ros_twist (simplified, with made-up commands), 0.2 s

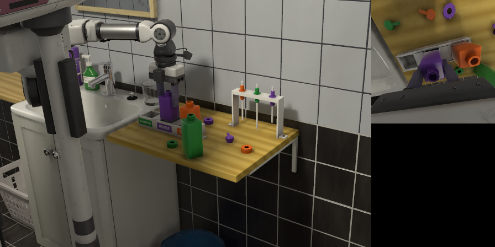R 624 -137 816, 0 0 -100, -24 -97 0, 45. Base. Camera -685 -855 1363, 82 42 -39, 43 -90 -5

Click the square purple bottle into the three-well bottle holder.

twist: {linear: {x: 0.001, y: 0.000, z: -0.063}, angular: {x: 0.00, y: 0.00, z: 0.00}}
gripper: {position: 0.034}
cmd_vel: {linear: {x: 0.000, y: 0.000}, angular: {z: 0.00}}
